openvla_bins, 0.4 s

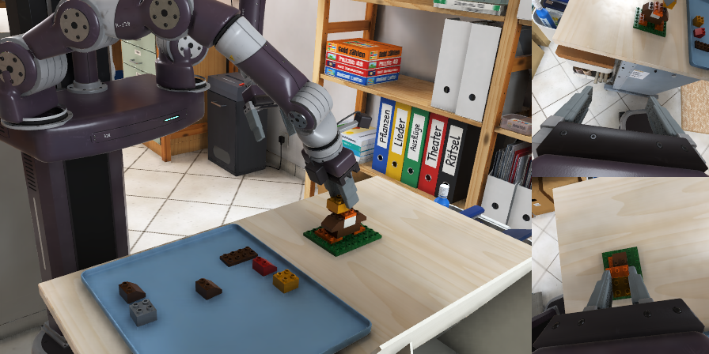R 151 37 1020, 36 69 63, 60 34 -72, 30. L 26 -111 1305, 32 94 -15, -79 17 -60, 94. Base. Camera 537, 4 -91 -41

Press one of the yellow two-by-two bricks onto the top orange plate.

131 128 131 128 128 128 55 128 128 128 128 128 128 255 128 128 128
